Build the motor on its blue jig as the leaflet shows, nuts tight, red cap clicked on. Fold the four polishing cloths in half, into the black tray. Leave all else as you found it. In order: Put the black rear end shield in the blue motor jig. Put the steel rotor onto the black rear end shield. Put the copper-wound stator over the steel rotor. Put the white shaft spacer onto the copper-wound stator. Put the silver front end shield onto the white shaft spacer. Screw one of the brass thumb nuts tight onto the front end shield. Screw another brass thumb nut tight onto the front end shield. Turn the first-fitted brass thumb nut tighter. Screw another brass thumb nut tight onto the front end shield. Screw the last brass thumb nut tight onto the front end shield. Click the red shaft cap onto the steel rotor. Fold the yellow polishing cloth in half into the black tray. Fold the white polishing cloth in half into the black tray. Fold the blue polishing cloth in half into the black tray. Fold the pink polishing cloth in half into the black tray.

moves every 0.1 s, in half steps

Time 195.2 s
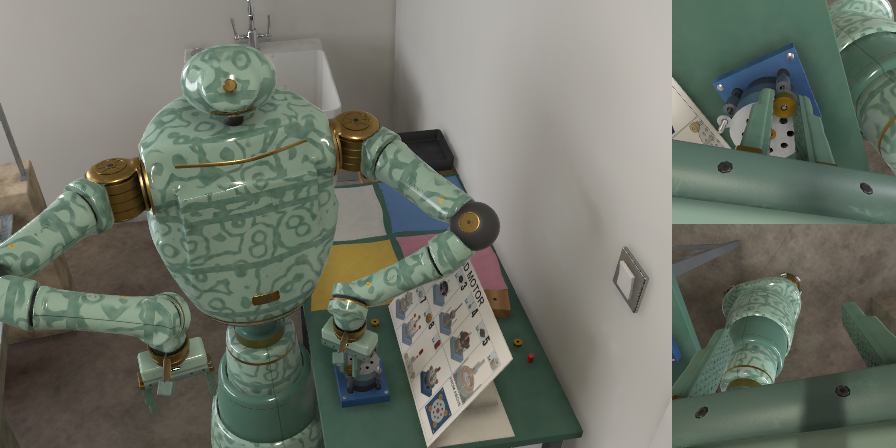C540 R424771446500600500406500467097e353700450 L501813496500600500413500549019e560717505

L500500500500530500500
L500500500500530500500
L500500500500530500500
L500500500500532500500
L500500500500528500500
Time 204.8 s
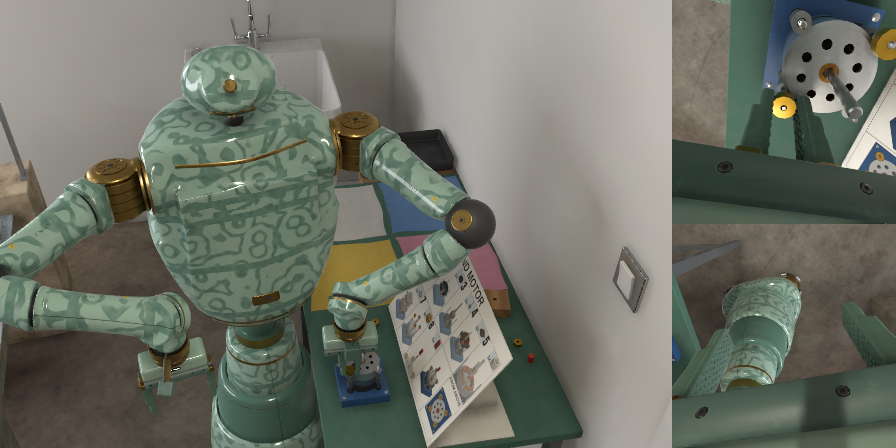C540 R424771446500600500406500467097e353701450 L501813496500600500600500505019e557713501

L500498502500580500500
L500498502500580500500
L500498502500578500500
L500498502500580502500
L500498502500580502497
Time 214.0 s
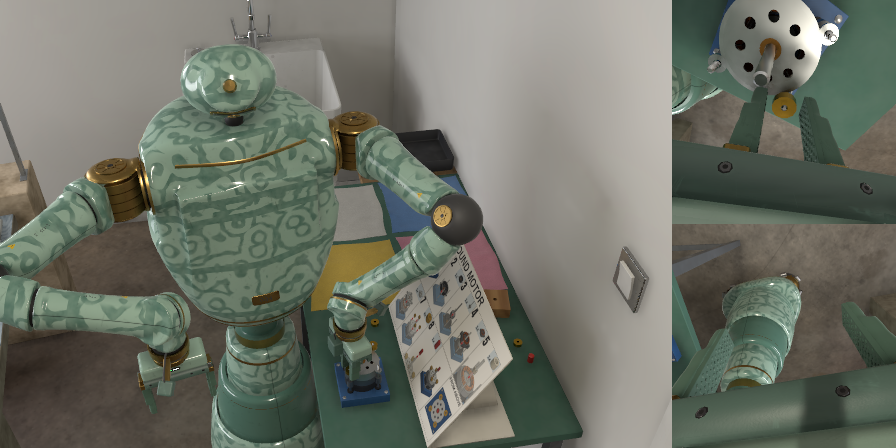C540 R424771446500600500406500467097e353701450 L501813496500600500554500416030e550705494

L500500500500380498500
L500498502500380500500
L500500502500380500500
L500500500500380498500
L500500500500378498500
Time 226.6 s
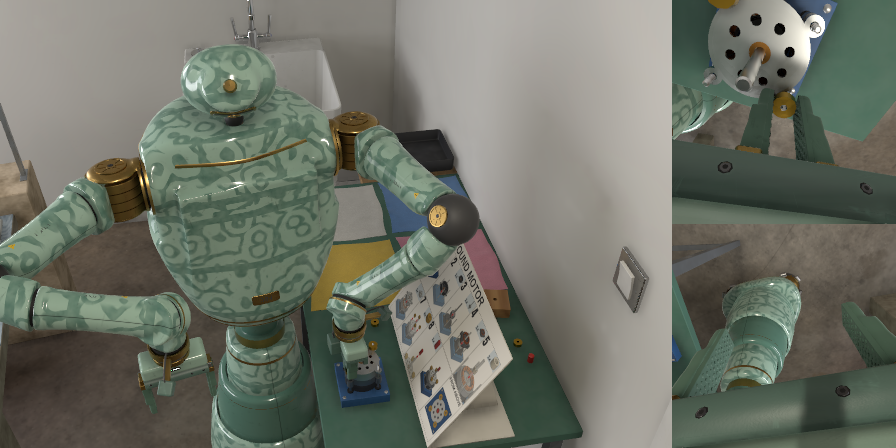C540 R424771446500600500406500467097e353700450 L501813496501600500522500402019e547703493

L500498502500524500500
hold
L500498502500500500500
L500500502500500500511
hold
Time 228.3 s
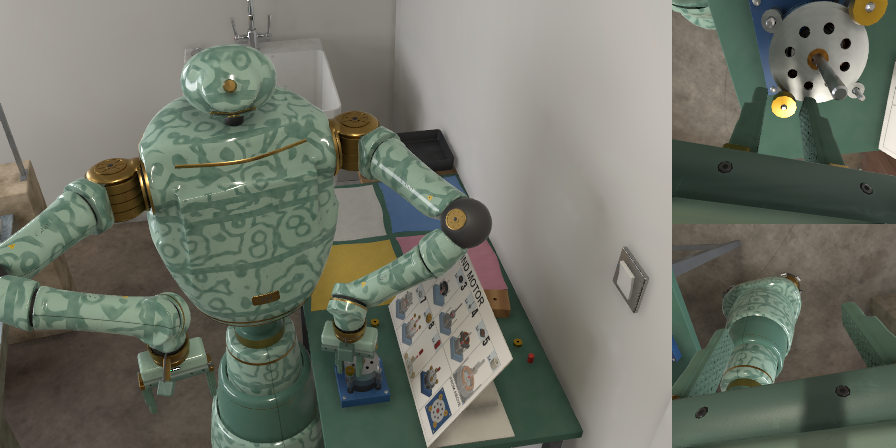C540 R424771446500600500406500467097e353700450 L501813496500600501599500490030e554710498

L500500502500380498500
L500500502500380498500
L500500500500380498500
L500500500502380500500
L500498500500378500500
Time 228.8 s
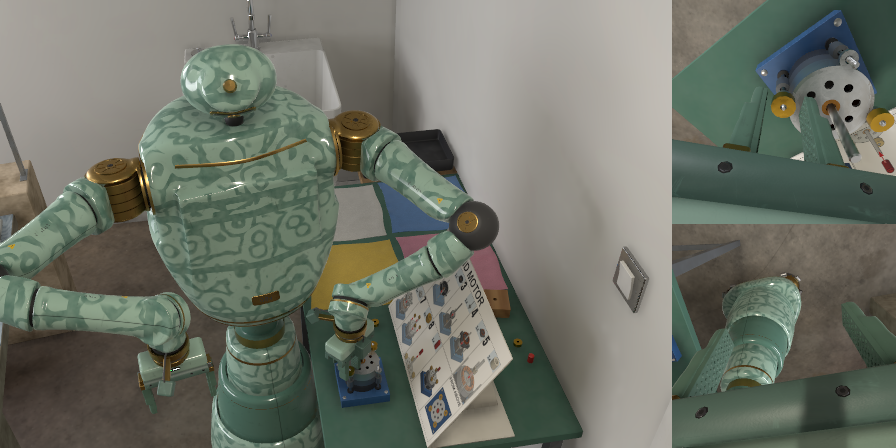C540 R424771446500600500406500467097e353700450 L501813496499600501553499585030e559716504

L500500500500378498500
L498500500502380498500
L498500500500416500500
L500500500500464500500
L500498500500492500500
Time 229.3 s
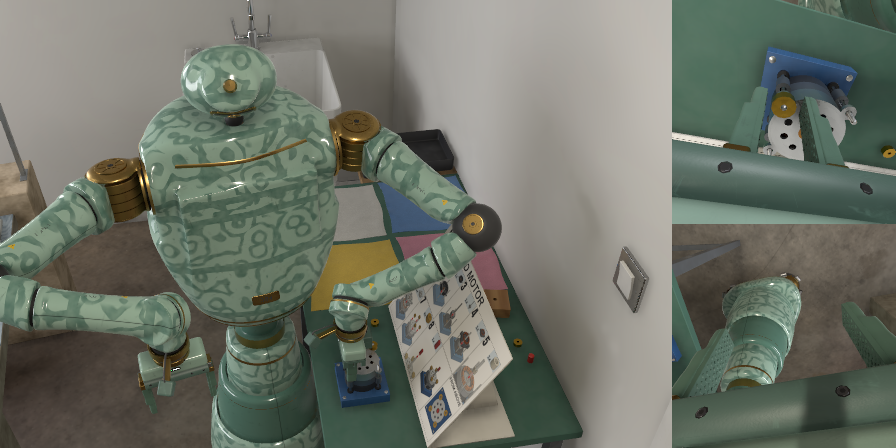C540 R424771446500600500406500467097e353701450 L501814496499600501483499599030e562721508

hold
hold
L500500502500502500497
hold
L500500502500500500497
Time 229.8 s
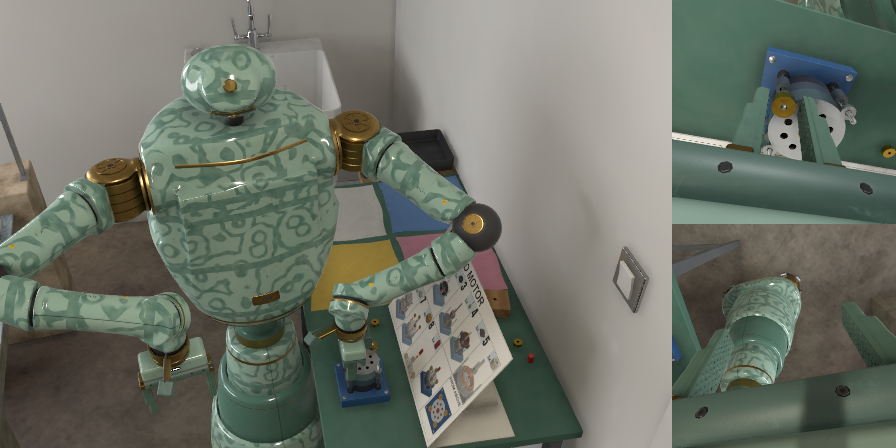C540 R424771446500600500406500467097e353700450 L501813496499600500484499599024e562721508

hold
L500500500500500500497
hold
L500498500500500500497
hold
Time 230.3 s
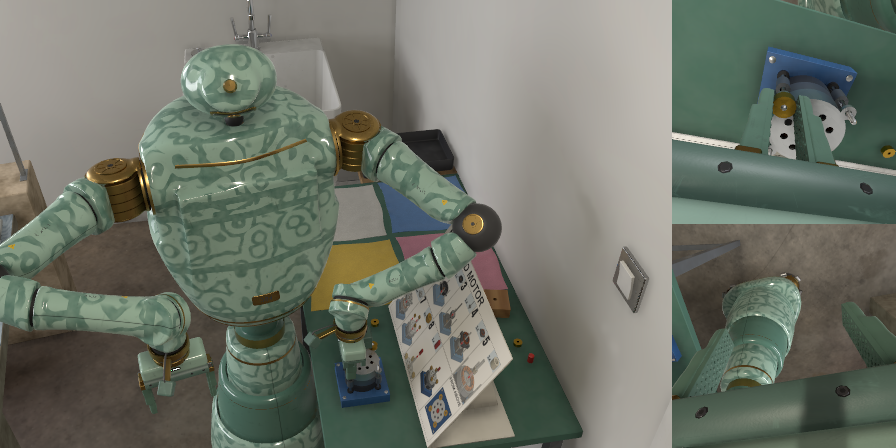C540 R424771446500600500406500467097e353701450 L501814496499600501483499599019e562721508

L500498500500500500497
hold
L500498500500500500497
L500498500500500500497
L500498502500500500497
L500498502500500500497
L500498502500500500497
L500498500500500500497
L500498500500500500497
L500498500500500500497
L500498500500500500497
L500498500500510500497
L500498500500540500497
L500498500500566500497
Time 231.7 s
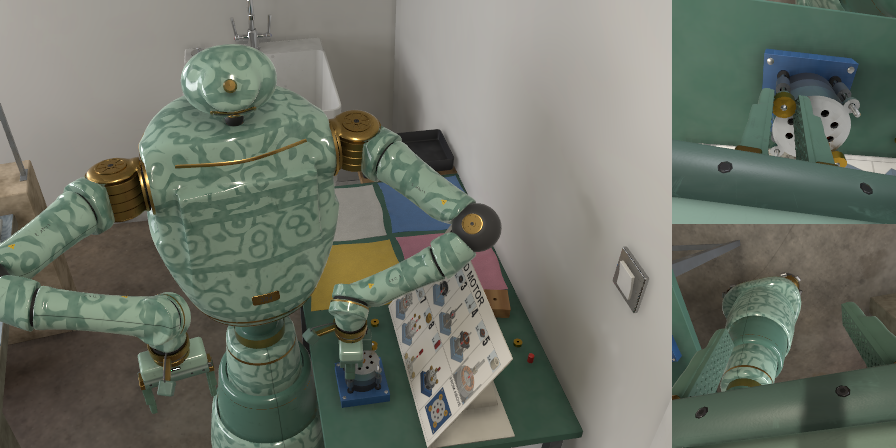C540 R424771446500600500406500467097e353700450 L501814496499600501503499600019e561720507

L500498500498578500500
L500498500498580502500
L500498500500580502500
L500498500500580500500
L500498500498580500500
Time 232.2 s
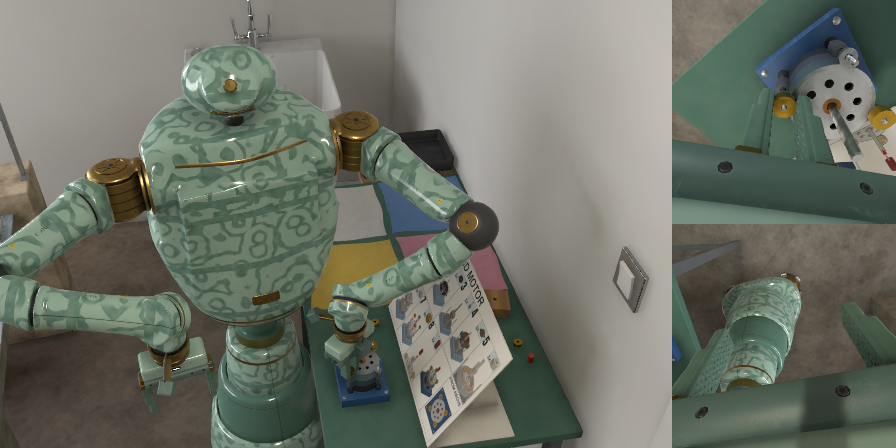C540 R424771446500600500406500467097e353700450 L501814496500600501570499572019e559717504

L500498500498580502500
L500498500500582502500
L500500500500580500500
L500500502498578500500
L500500502498580502500
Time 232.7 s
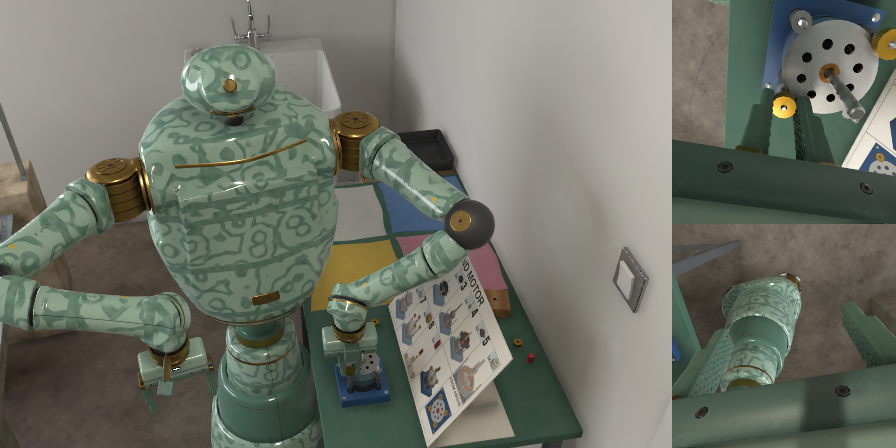C540 R424771446500600500406500467097e353700450 L501814496501600500600499505019e556713501

L500500502500580502500
L500500502500580500500
L500500502500580500500
L500498502500582502500
L500498502500580502500
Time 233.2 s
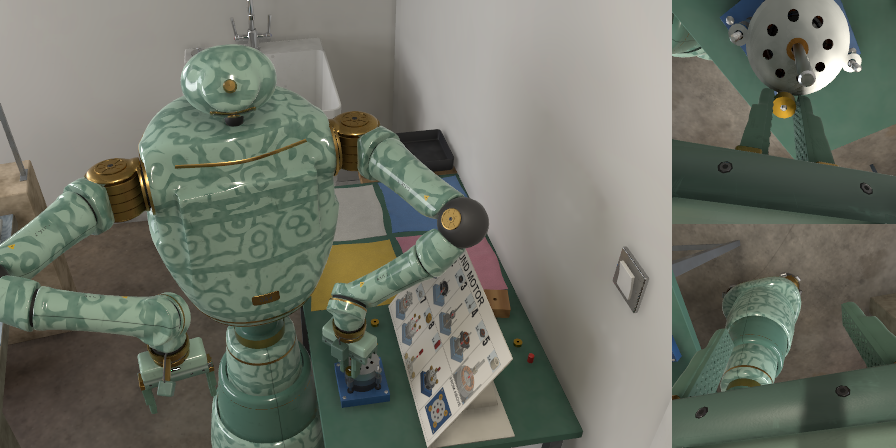C540 R424771446500600500406500467097e353701450 L501814496501600500576500436019e553708497

L500498502500578500500
L500498502500580500500
L500498502500580500500
L500498502500570500500
L500498502500540500500
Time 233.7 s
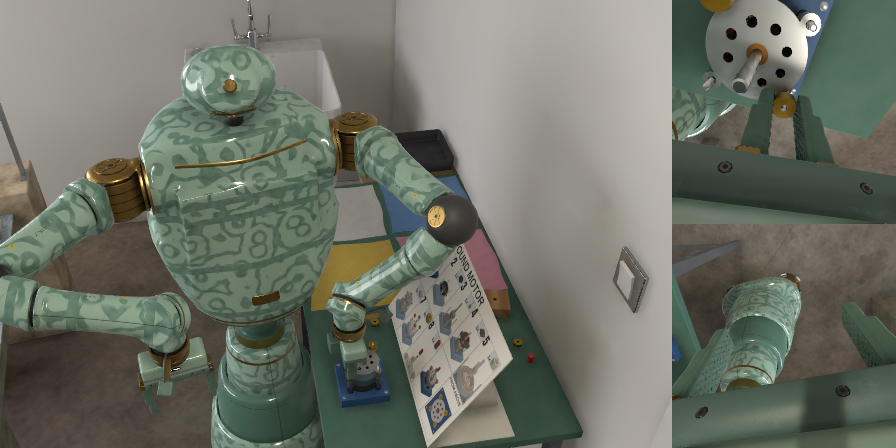C540 R424771446500600500406500467097e353700450 L501814496501600500519500402019e547703492

hold
L500498502500502500497
L500498502500500500497
L500498502500500500497
L500498502500500500497
L500498502500500500497
L500498502500500500497
L500498502500500500497
hold
L500500502500500500511
hold
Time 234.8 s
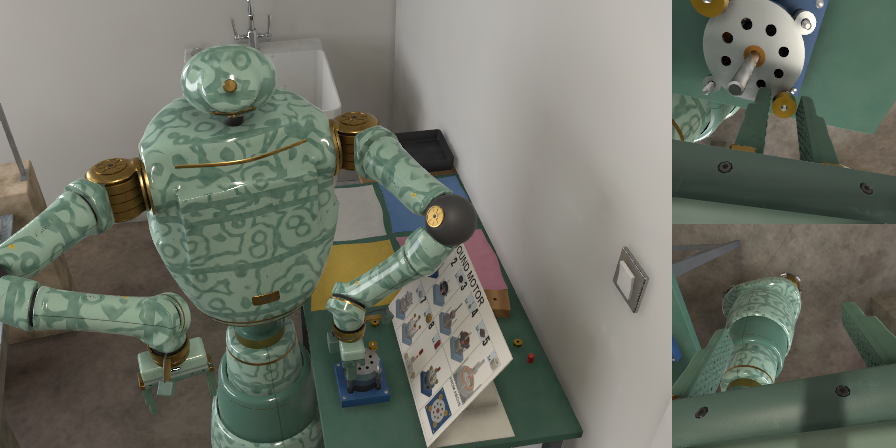C540 R424771446500600500406500467097e353700450 L501814496501600500516500401030e546703492

L500498500
hold
hold
L500500500500498500500
L500500500500464500500
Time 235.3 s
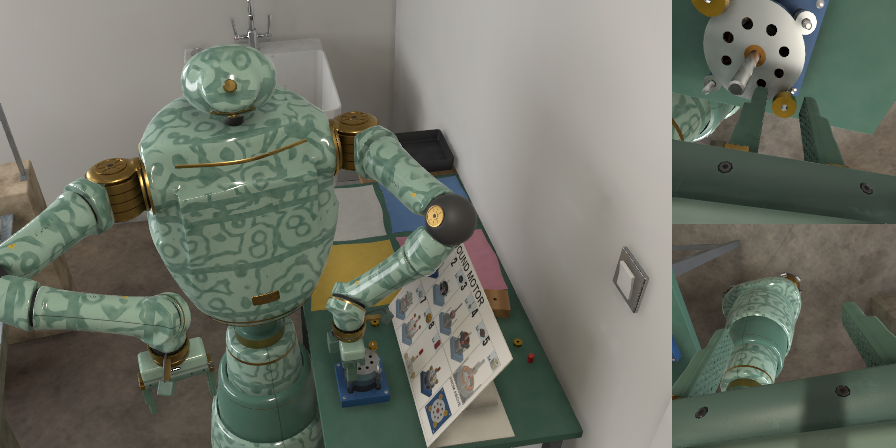C540 R424771446500600500406500467097e353701450 L501814496501600500520500402030e546703492

L500500500500416500500
L500500502500388498500
L502500502500382498500
L502498502500380498500
L500498502500380498500
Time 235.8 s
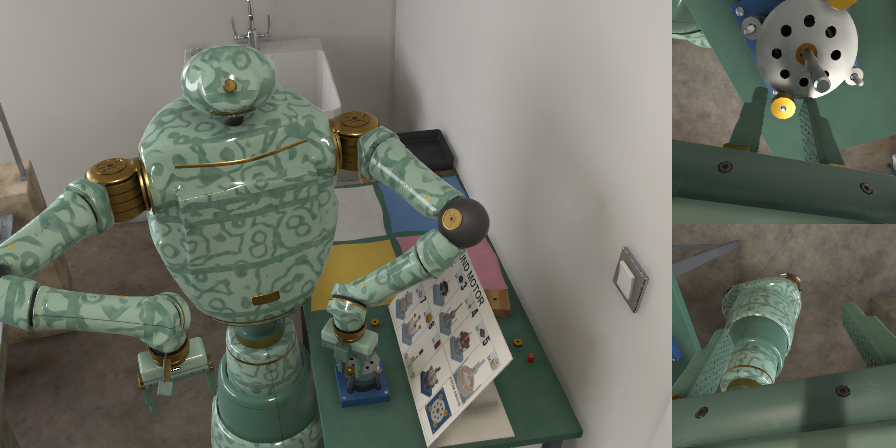C540 R424771446500600500406500467097e353701450 L501813496501600501595499467030e553709497

L498500500500380500500
L498500500500380500500
L500500500500380498500
L500500500500378498500
L500500500500378498500
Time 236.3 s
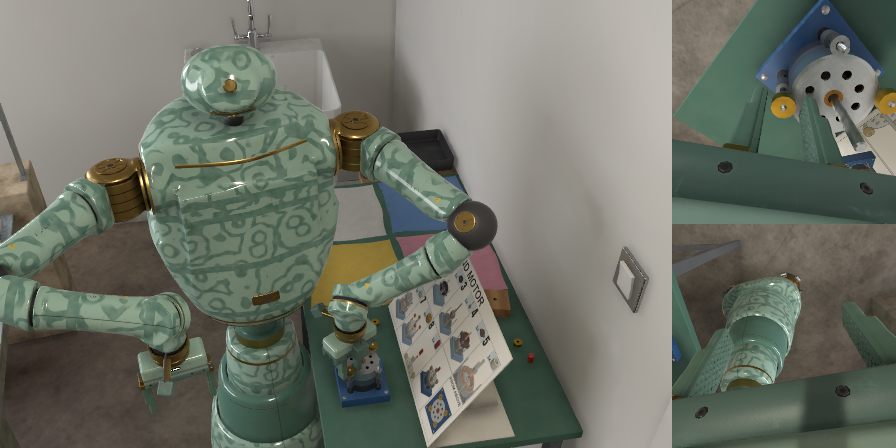C540 R424771446500600500406500467097e353701450 L501814496500600501570499571030e558715503

L500498500500380500500
L498500502500380500500
L498500500502382498500
L498500500502416500500
L500500500500462500500
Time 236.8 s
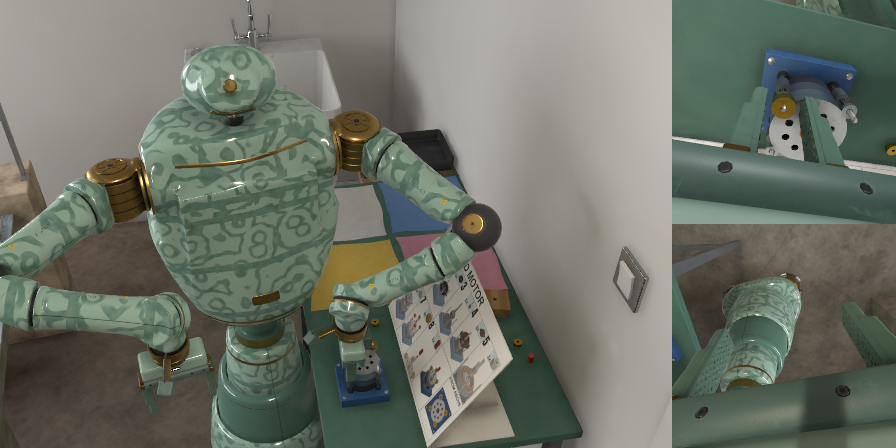C540 R424771446500600500406500467097e353701450 L501814496499600501485499599030e562721508

hold
hold
hold
L500498500500500500497
L500498500500500500497
L500498502500500500497
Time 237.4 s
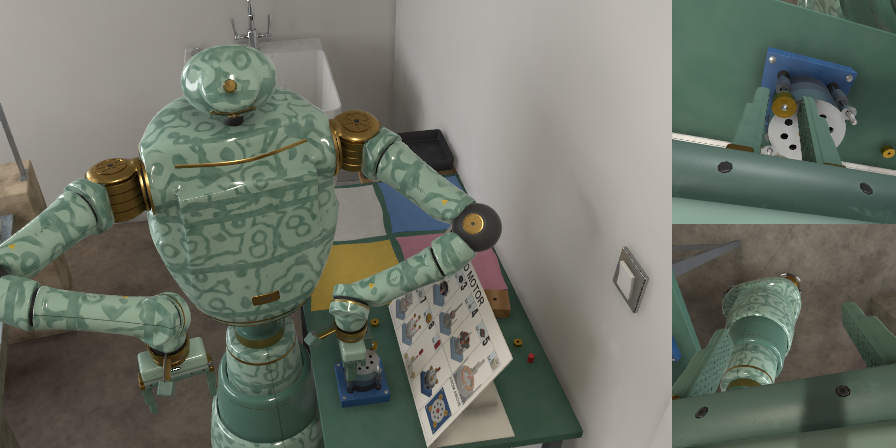C540 R424771446500600500406500467097e353700450 L501814496499600501483499599024e562721508

L500500502
L500500500500500500497
hold
L500500500500500500497
hold
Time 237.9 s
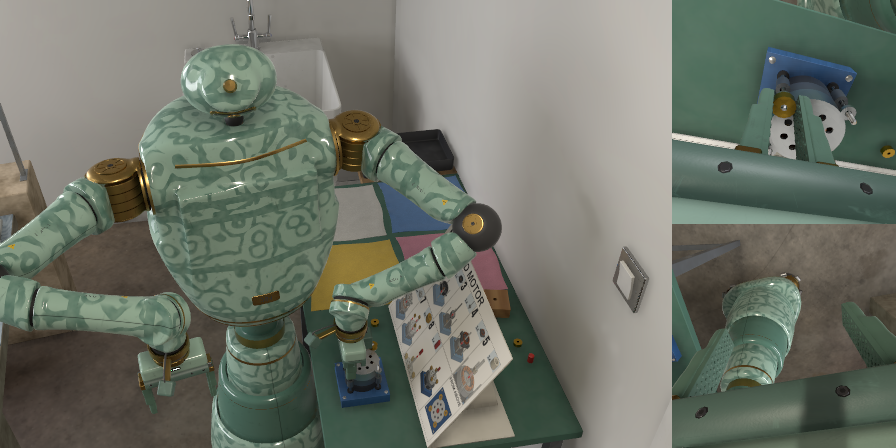C540 R424771446500600500406500467097e353700450 L501814496499600501483499599019e562721508

L500500500500500500497
hold
L500500500500500500497
L500500500500500500497
L500500500500500500497
L500500500500500500497
L500500500500500500497
L500500500500500500497
L500500500500500500497
L500500500500500500497
L500500500500502500497
L500500500500524500497
L500500500500556500497
L500500500498576502500
L500500500498580502500
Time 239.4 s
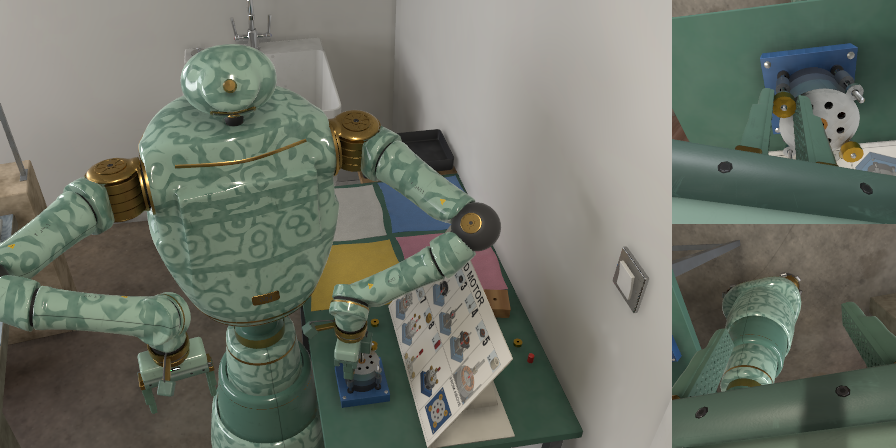C540 R424771446500600500406500467097e353700450 L501814496499600501525499597019e561719506

L500500500498580500500
L500500500500580500500
L500500500500580500500
L500500502498580502500
L500498502498580502500
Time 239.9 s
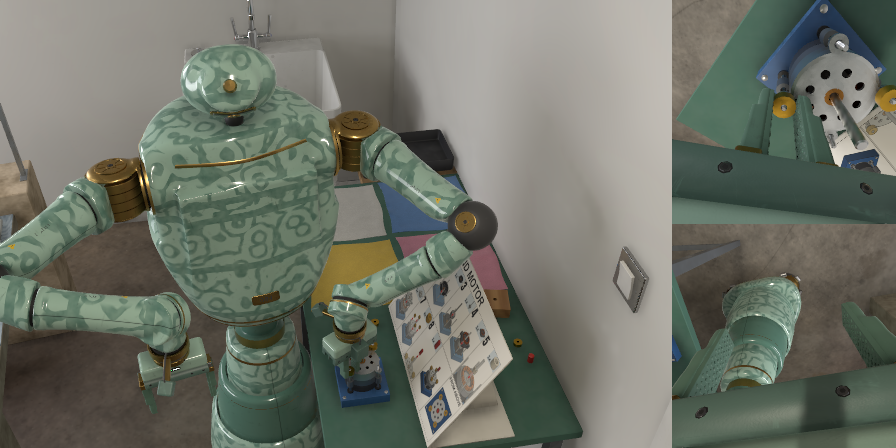C540 R424771446500600500406500467097e353700450 L501814496500600501584500554019e558716503

L500498502500580500500
L500498502500580500500
L500498502500580500500
L500498502500580502500
L500498502500580502497
